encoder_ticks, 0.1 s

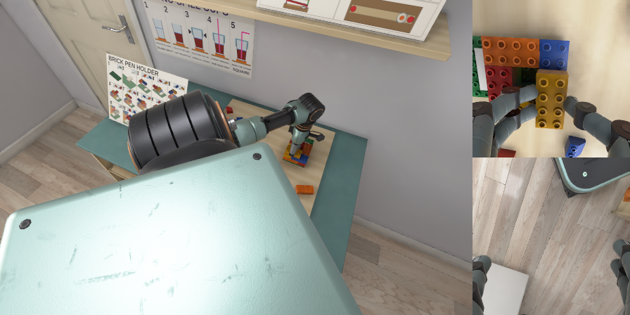R joints -27 19 99 17 -72 -67, 247 -333 743, 0 0 -100, 34 94 0, 126, tips 0 -75 146, 12 74 147, -12 74 147. L joints 11 35 77 33 -89 37, 466 487 879, 3 3 -100, -71 -70 -4, 25, tips 0 21 144, 12 -21 146, -12 -21 146. Torso joints 838. Base. Head 71 55. Camera 72 66 1588, 19 54 -82, 94 -33 0
1738,2259,3180,2246,1230,1289,126,0,-75,146,12,74,147,-12,74,147,2175,2447,2921,2421,1041,2469,25,0,21,144,12,-21,146,-12,-21,146,838,0,0,2048,2853,2679

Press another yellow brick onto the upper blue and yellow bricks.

1740,2257,3182,2242,1225,1289,126,0,-75,146,12,74,147,-12,74,147,2176,2432,2893,2401,1068,2458,10,0,-9,129,12,3,136,-12,4,136,837,0,0,2048,2853,2679
